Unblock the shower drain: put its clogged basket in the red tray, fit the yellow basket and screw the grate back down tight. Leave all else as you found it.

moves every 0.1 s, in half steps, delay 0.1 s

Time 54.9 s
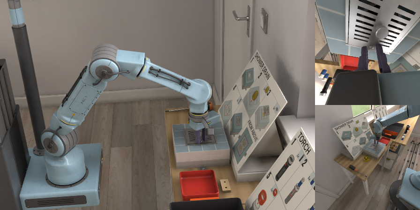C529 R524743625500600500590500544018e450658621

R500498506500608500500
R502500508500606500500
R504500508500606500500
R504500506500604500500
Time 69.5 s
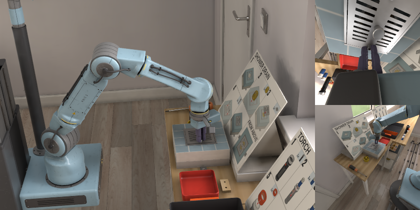C529 R525742625500600500578500562008e451658622

R502502498500430500500
R502502498500464500500
hold
hold
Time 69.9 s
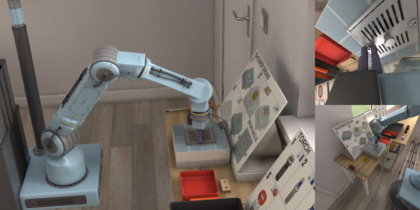C529 R526742625500600500537500593008e451659619

R500500498500502500510
hold
hold
hold
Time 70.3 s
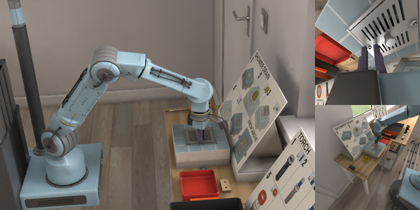C529 R526742625500600500537500593018e451659618

hold
R498496498
R496490496500502500500
R496486498500526500500
R494484504500558500500
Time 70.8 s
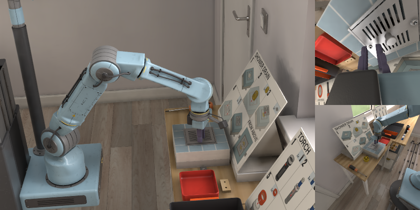C529 R525741624500600500537500593018e450659619

R494482510500584500500
R493482512500600500503
R493486516500604500500
R495490524500602500500
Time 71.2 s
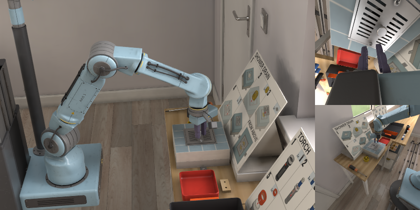C529 R524737626500600500582500557021e448656624

R496492532500602500503
R498494536500600500500
R498498536500598500500
R500500532500596500500
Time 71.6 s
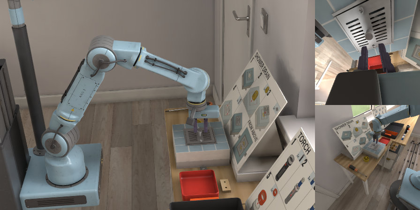C529 R523736632500600500599500483024e447654631

R503502528500596500500
R507508520500600502500
R507514512502598502503
R508516508500594500500
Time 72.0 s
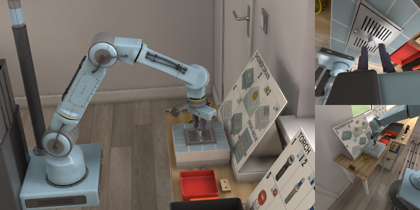C529 R524736638500600500562500421024e448654638

R508516506500584500500
R506522504500556500500
R504528500500522500500
R500522500
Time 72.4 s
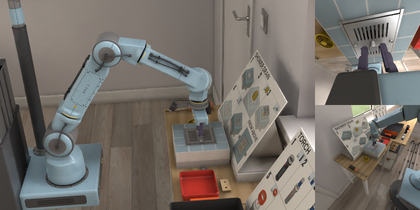C529 R525740639500600500507500400027e451656642

hold
hold
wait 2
R500500498500500500473
R500500494
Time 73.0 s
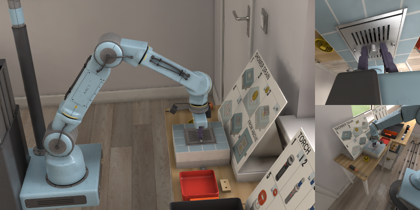C529 R525743639500600500505500400027e452656642

hold
hold
R500492500
R500480500
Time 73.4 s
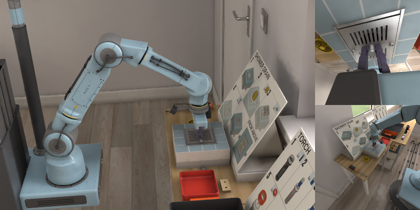C529 R525743639500600500504500400017e452656642

R500472500
R500470500
R500480500
hold
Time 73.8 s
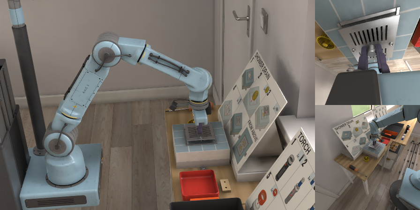C529 R525738639500600500504500400017e450655642

hold
hold
hold
R493498490500488500500
R483498479502474498500
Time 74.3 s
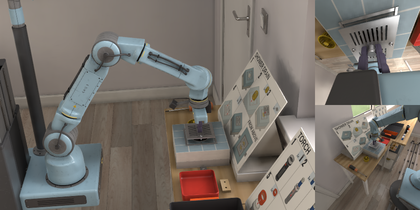C529 R525737638500600500506500400017e450655642

R474498467504462498500
R466498460504450498500
R462498454504442498500
R460498454504442498500
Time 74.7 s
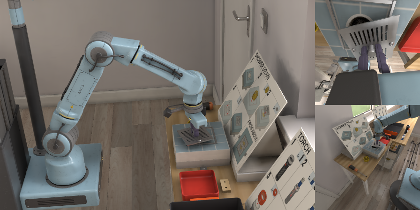C529 R519737631501600503537503407017e446653637

R460498452504440498500
R460498454504442498500
R466502460504450498500
R474506469504460498500
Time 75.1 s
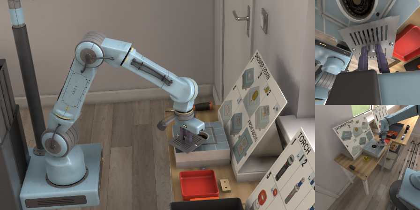C529 R510738621500600507574505432017e439650631

R485514481502478500500
R494518494
R500518500500498500500
R500514500
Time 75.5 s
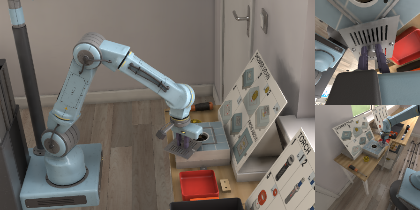C529 R508741618499600508582506444017e438650628

R500508500
hold
hold
R500500500500500500510
hold
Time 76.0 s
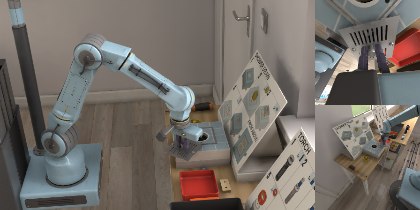C529 R508743618499600508583505444017e439651627

hold
hold
R500498500
R498494502
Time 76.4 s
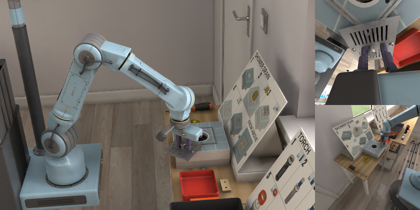C529 R508743618499600508583505444027e439651627

R496482502
R498464500
R508460506498516500500
R523472525496540500500
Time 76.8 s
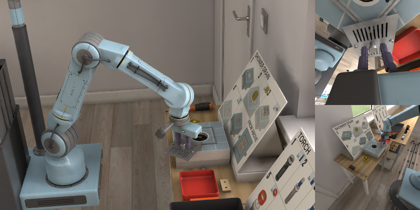C529 R507738618499600508583505444027e437650628

R534486540496556502497
R538494544496564504500
R540498546496566502496
R540500548494566502500
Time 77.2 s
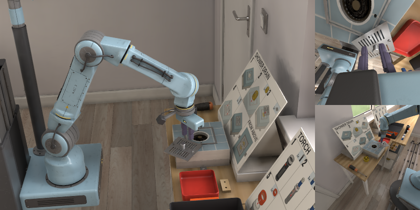C529 R513734625500600505556504417024e439650633

R538506544494562502500
R538514544496556502500
R532524538498538502500
R525532529
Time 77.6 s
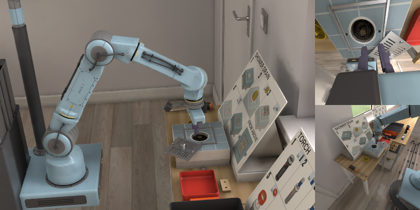C529 R522735635500600501512501401022e446653639

R513526517500504500500
R506512508
hold
hold
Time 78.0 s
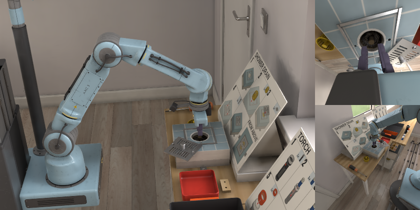C529 R526740639500600500504500400022e451656641

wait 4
R500500498
hold
R500500498
hold
